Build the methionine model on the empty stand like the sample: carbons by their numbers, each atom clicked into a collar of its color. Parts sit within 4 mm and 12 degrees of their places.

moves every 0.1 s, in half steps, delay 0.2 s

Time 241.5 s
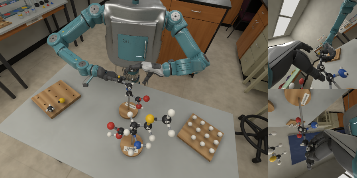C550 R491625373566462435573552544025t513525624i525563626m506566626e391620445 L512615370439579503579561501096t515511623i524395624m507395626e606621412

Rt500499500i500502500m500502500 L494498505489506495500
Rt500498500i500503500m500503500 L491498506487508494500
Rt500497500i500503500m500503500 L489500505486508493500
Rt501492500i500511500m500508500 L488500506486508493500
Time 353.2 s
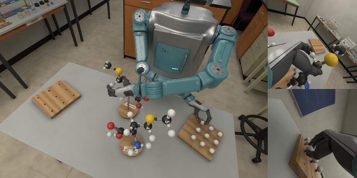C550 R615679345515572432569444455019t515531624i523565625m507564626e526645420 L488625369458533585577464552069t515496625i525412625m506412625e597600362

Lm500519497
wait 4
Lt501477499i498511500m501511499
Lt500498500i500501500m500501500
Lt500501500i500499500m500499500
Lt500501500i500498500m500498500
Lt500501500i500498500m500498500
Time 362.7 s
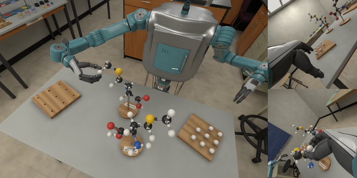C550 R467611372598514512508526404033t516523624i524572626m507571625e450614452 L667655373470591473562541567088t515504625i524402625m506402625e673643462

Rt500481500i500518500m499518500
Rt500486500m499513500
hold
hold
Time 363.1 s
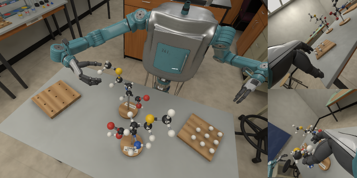C550 R467611372598514512508526404079t515500625i524595626m507594626e450614452 L667655373470591473562541567088t515504625i524402625m506402625e673643462

R494498498
R482498497
R473496496
R471496497
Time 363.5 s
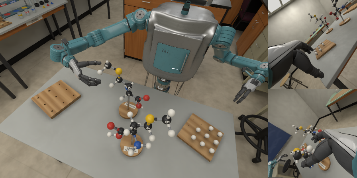C550 R466611372598514512508526404088t515495624i524598626m506598626e450614452 L667655373470591473562541567088t515504625i524402625m506402625e673643462

R481484492501504503500
R500466486504510508500
R524444475508518510500
R545428463508522513500
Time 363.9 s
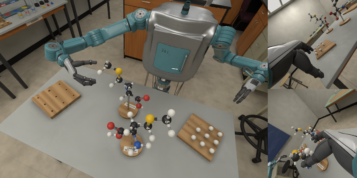C550 R461608370598515510506527404088t515495624i524598626m506598626e450611448 L667655373470591473562541567088t515504625i524402625m506402625e673643462

R566420451510524514500
R582418438510528517500
R595426430512530518500
R604440424512532518500e510452454
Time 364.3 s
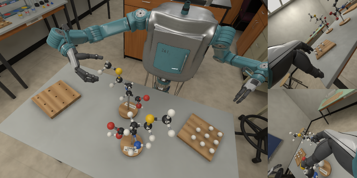C550 R472594361597525497488533406088t515495624i524598626m506598626e449606449 L667655373470591473562541567088t515504625i524402625m506402625e673643462

R607464423514534519500
R606488425514534519500
R590506436512532518500
R566520453509528516500
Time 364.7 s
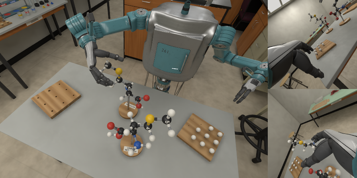C550 R493584345589539478463538415088t515495624i524598626m506598626e451597440 L667655373470591473562541567088t515504625i524402625m506402625e673643462

R538520473506520512500
R515512489504510505500
hold
hold
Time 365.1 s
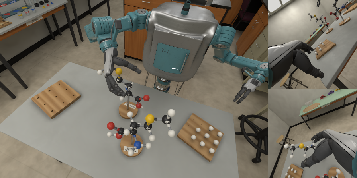C550 R505587336580550467445538426088t515495624i524598626m506598626e456592430 L667655373470591473562541567088t515504625i524402625m506402625e673643462

hold
hold
B498497495
B492490482
B484481465
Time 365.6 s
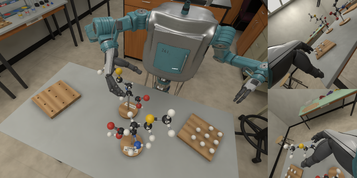C550 R505588336580550466445539426088t515495624i524598626m506598626e456592429 L667655373469591473562541567088t515504625i524402625m506402625e673643462

L497496505 B477473449
B472469441
B472469441
B476473448
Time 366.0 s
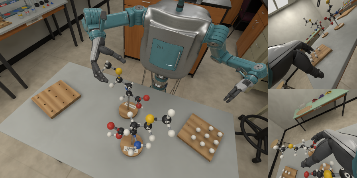C550 R484588356575550457436539433088t515495624i524598626m506598626e449592450 L650655374466591477570541559088t515504625i524402625m506402625e668643462

R504500498 B483480461
B491489479
hold
hold
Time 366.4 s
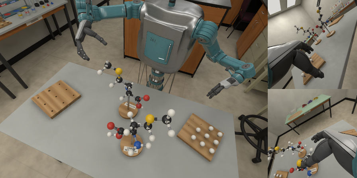C550 R464587384569549446428538443088t515495624i524598626m506598626e442592485 L630655378464591482577541549088t515504625i524402625m506402625e660643462

hold
hold
hold
hold
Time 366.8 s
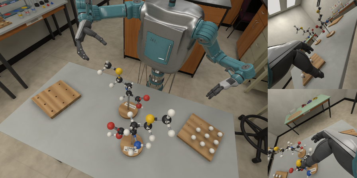C550 R464588383569550447428539443088t515495624i524598626m506598626e442592487 L631655378464591482577541549088t515504625i524402625m506402625e660643462

hold
R501514498503498502500i500501500m500501500 L488510472491502499500t500498500i500503500m500504500
R501528496507498505500 L472520442481506496500t500492500i500509500m500509500
R503538492507496505500 L457530412476508493500t500489500i500512500m500512500
